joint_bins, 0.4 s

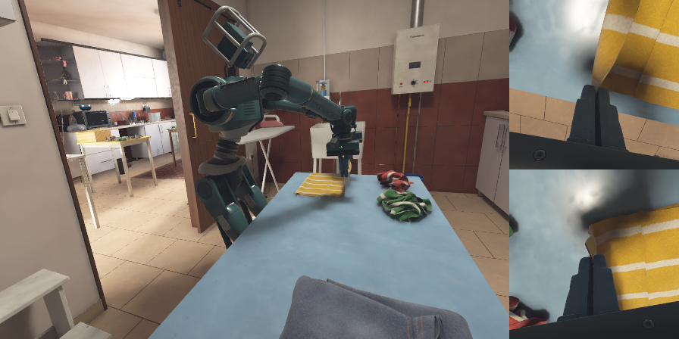R joints 98 22 -119 84 -82 63 -30, 518 -104 893, 7 0 -100, -100 0 -7, 2. L joints 73 30 -81 85 72 -87 -36, 523 137 895, 7 1 -100, -100 0 -7, 2. Torso joints 414. Base. Camera 592 -1061 1172, -40 88 -25, 91 40 -8

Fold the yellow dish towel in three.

149 142 120 185 102 120 175 0 131 151 125 185 119 127 162 0 128 128 128 128
